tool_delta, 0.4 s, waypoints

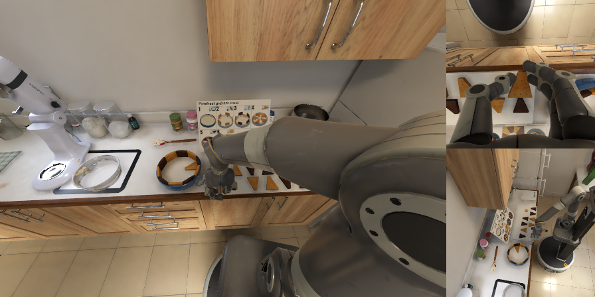R -12 616 316, 0 100 3, -100 0 4, 21, tips 0 -21 175, 30 12 175, 0 24 178, -30 101 174. Base. Head 11 47. Camera 694, 0 73 68, 100 0 0

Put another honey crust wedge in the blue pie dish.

R402624487497504495485t500509497i500500500m500486495r500504497 B500500500 E500500
